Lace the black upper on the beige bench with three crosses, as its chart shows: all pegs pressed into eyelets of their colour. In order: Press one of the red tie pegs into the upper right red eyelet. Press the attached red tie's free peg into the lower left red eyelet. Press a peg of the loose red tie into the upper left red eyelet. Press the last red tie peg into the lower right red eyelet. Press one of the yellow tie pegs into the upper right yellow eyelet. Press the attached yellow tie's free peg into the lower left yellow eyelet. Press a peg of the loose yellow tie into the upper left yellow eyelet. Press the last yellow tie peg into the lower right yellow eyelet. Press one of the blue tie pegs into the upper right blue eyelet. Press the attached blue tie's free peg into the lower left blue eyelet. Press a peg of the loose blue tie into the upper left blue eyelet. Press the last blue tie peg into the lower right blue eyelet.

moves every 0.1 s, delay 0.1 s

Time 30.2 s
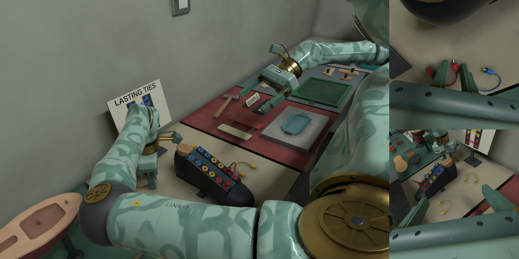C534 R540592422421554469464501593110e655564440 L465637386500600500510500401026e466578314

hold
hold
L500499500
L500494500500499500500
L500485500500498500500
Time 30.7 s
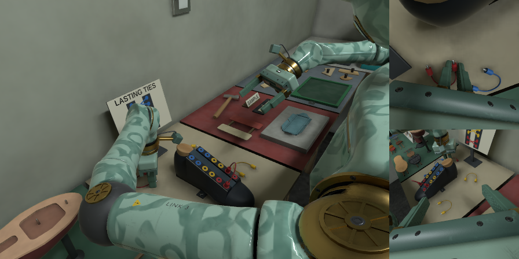C534 R540592422421554469464501593110e655564440 L465637386500600500510500401012e466578314

L502473499500496500500e497489499
L504465497500494500500e496486497
L513468490500492500500
L524474483500490500500
L537480475500487500500
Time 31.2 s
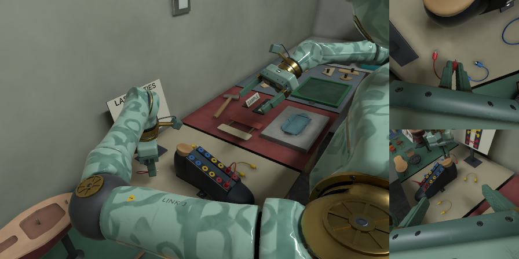C534 R540592422421554469464501593110e655563440 L468624385500600500519500402009e464573312

L545483469500485500500
L549487465499483499500
L551489464499482499500e498510488
L552496464499482499500e499510492
L552502464499482499500e501511495
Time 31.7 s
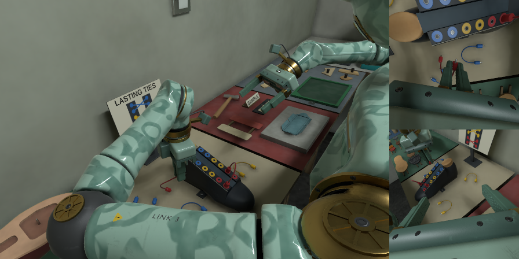C534 R540592422421554469464501593110e655564440 L490616369499600500544501410009e461573304

L551507464499482499500e502510499
L549510466500482499500e503512503
L543514469500484499500e503511504
L533517474499488499500e504513503
L519524480499492499500e503514496
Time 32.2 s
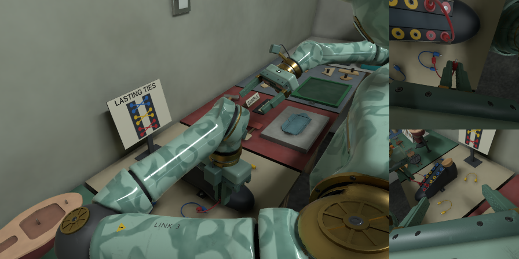C534 R540592422421554469464501593110e655564440 L514619352499600500570501428009e462578304

L508530484500494499500e501512489
L501530489e500510485
L500526492500498500500e500507488
L500518495e500503493
L500512498e499500497
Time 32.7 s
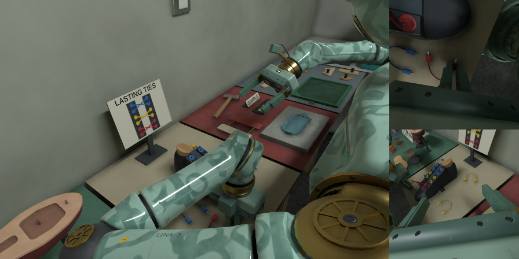C534 R540592422421554469464501593110e655563440 L519633344500600500576500435009e462584299

L499506500e499499499
L500502500500500500519
L500499499
hold
hold
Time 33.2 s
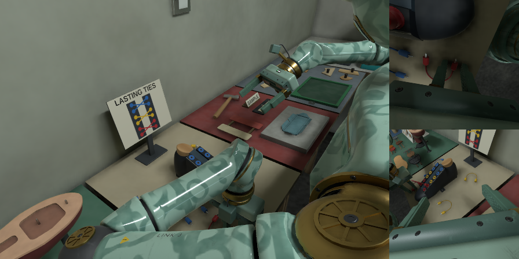C534 R540592422421554469464501593110e655563440 L519636344500600499576500436028e462584299

hold
L500496500503500498500
L500492500506500496500
L498487501511500491500
L495484503516500486500
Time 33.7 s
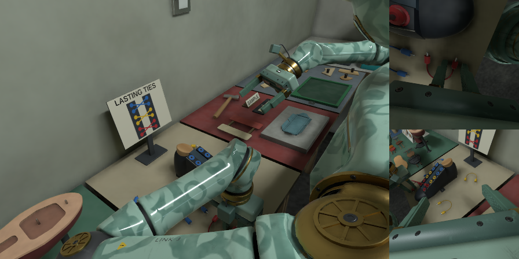C534 R540592422421554469464501593110e655563440 L519635344503600503576500436028e462584295

L489487504520500482500
L484492505524500480500
L481496506526500479500
L480497506526500479500
L483499505524500481500
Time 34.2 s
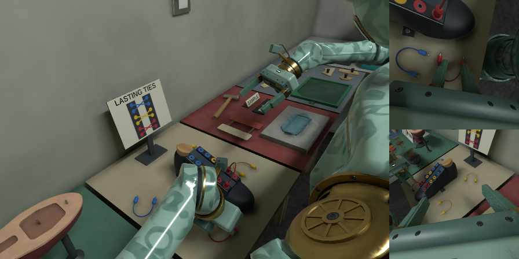C534 R540592422421554469464501593110e655563440 L513629346533587538576499435028e465587260

L485501505521499483500
L489502503516499487500
L493501502511499492500
L497500501
hold
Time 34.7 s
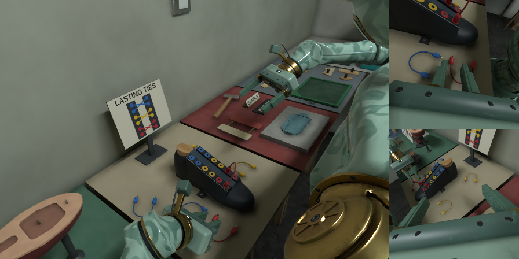C534 R540592422421554469464501593110e655563440 L506629348552559562577500436028e472586243

hold
hold
hold
L504500505500500499495
L506501510
L507507512
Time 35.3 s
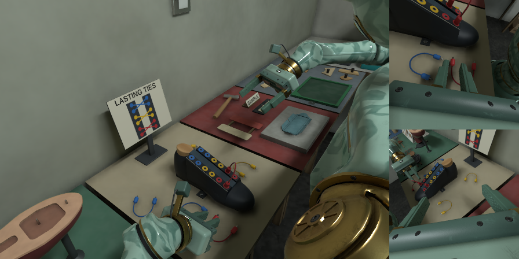C534 R540592422421554469464501593110e655563440 L507630350553557563577499436023e472586243

L507512510
L505513506
L503510503
L502506501
L501503501500500500477
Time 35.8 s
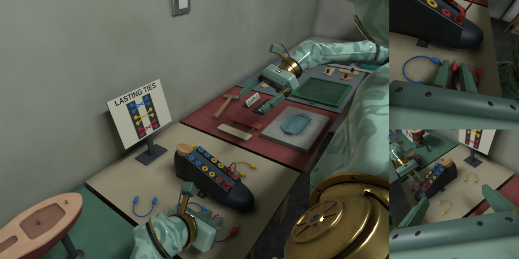C534 R540592422421554469464501593110e655563440 L509634354553557563577500436023e472592248

L501503501500500500500
hold
hold
L501502501
R500500500 L500497502499499501500
L499488502498498502500
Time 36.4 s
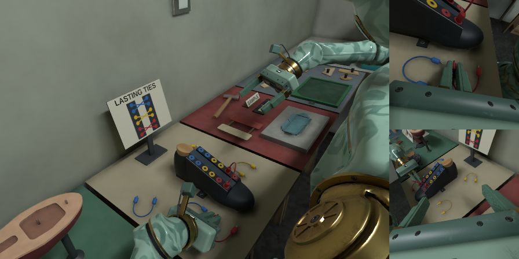C534 R540592422421554469464501593110e655564440 L509634354553557563577500436009e472592248

L497471503497497502500
L495456503496495503500
L494445504495494504500
L493440506494493505500
L495439510489489507500
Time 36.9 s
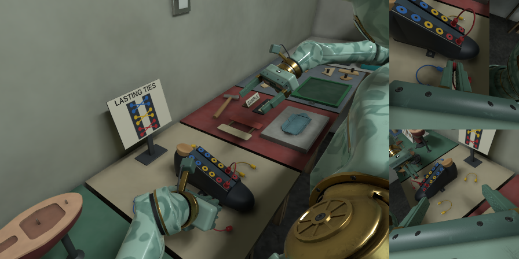C534 R540592422421554469464501593110e655564440 L507618355546563563581500441009e469586250

L497446514484484509500
L500459518479479510500e473466575
L503471519476477511500
L505480518474476511500
L508484515474476510500
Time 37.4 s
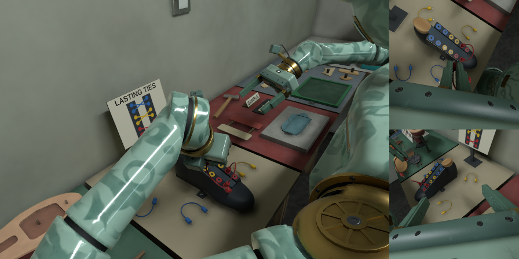C534 R540592422421554469465501593110e655564441 L506596361521583552593500464009e457570280

L511489513473476508500
L515493511472476505500
L519498509472477502500
L522501507473477501500
L523503506475478500500
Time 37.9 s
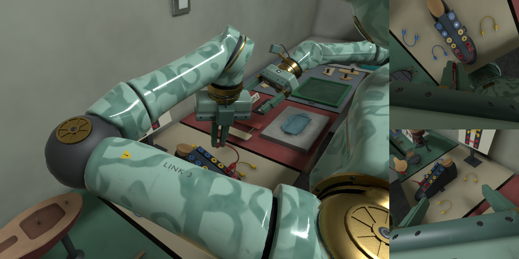C534 R540592422421554469465501593110e655564440 L512590369493600503599506509008e466548317

L521505505477481499500
L513513505484486498500
L503523504490491499500
L494531504496496499500
L490534504499499500500
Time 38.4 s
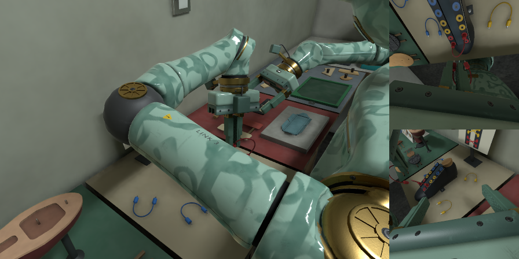C534 R540592422421554469464501593110e655564440 L520594372498595468593513534008e477548333

L492528504500500500500
L495519503
L497509502
hold
hold
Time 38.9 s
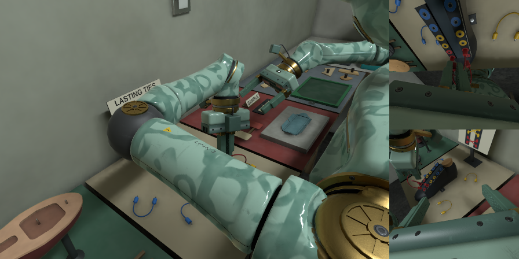C534 R540592422421554469464501593110e655564440 L516607374499594465592514536008e476555334

hold
hold
hold
L501499499
hold
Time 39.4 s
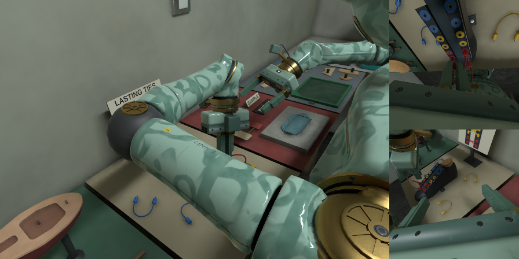C534 R540592422421554469464501593110e655564440 L516607374499594465592514535008e476555334

hold
hold
L498502501
L497504501
L497506501
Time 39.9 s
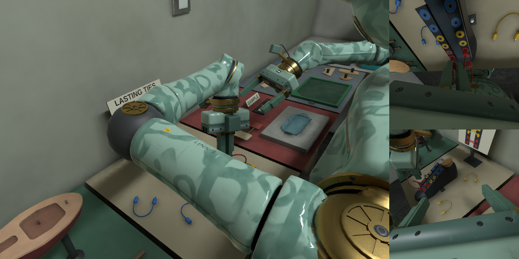C534 R540592422421554469464501593110e655564440 L516608374499594465592514535008e476555334

L497507500
L498507497
L498506494
L497505490500499501500e494508493
L497504487
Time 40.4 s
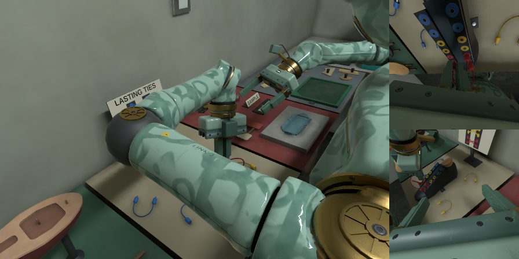C534 R540592422421554469464501593110e655564440 L515611374499594465592514536008e475557333

L498505490
L499504494
L499503498
hold
hold
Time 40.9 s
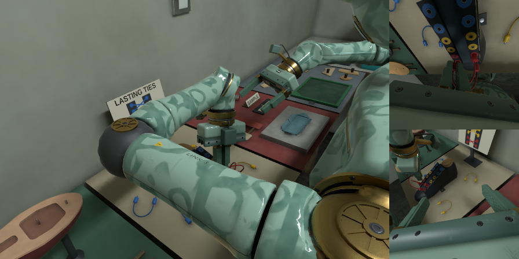C534 R540592422421554469464501593110e655564440 L513613370499594465592515536008e472560330

hold
L500501500
L499502500501501499500
L499504500501501498500
L499504500
L499505501
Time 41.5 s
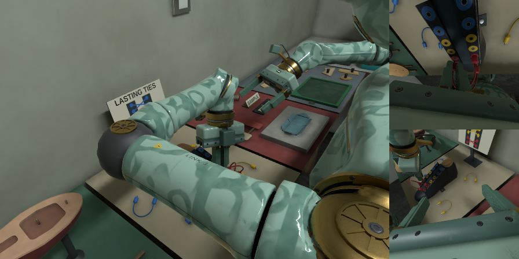C534 R540592422421554469464501593110e655564440 L513615370500594466592513536008e472561329

L499505501
L499506501
L498509501
L497511502
L496514502
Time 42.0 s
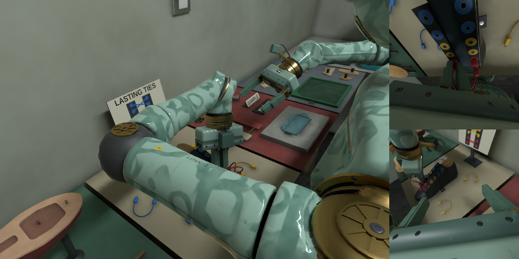C534 R540592422421554469464501593110e655564440 L513616370501594465593513536008e472562329

L496516502
L495518502
L495518502
hold
L497511501
